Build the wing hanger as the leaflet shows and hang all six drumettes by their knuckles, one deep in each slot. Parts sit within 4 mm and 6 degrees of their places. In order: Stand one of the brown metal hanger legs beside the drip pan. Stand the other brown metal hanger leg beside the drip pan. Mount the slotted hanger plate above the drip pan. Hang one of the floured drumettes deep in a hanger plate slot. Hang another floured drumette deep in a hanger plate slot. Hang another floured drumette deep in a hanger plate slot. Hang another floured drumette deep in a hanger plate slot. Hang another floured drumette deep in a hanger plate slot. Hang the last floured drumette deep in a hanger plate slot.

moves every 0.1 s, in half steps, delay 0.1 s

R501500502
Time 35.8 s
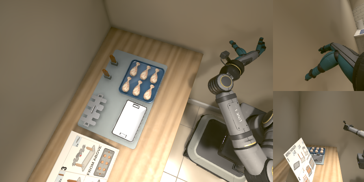C569 R591658354512524596598483491081t513490603i518589604m503590605e588672240

R501494502
R501482502e500482500
R499462503e500462500
R500446504e500446500
R500436504e501440502
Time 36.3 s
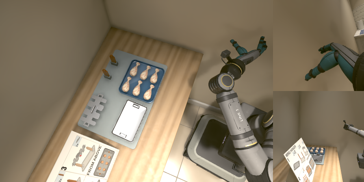C569 R591655354512524596598483491081t513490603i518589604m503590605e588670240

R501436502e501442502
R501442502e500446500
R501450502e499448498
R499466503e499458498
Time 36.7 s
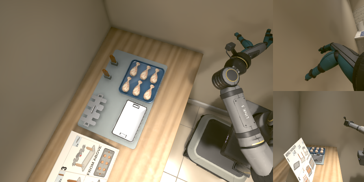C569 R591645354512524596598483491081t513490603i518589604m503590605e588660240

hold
hold
hold
hold
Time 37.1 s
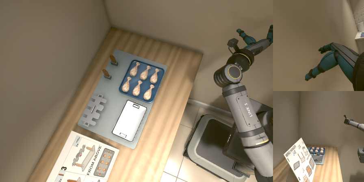C569 R591641354512524596598483492081t513490603i518589604m503590605e588655240

B501500501
B508502504
B522506512
B537511520
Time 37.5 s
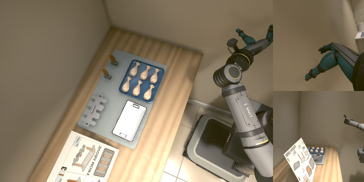C569 R589641354511524597598484492081t513490603i518589604m503590605e587655240

B548514526
B553516528
B554516529
B549514526
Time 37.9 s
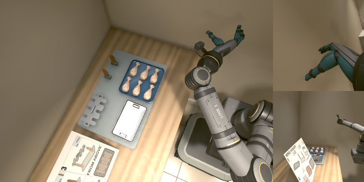C569 R565641355505524597599483499081t513490603i518589604m503590605e570655241

B539511521
B525507514
hold
hold
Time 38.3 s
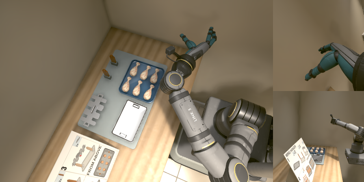C569 R541641354499524597598483505081t513490603i518589604m503590605e555655240

R507498502 B500500500
hold
R493498503499496503500
R496494506494492507500
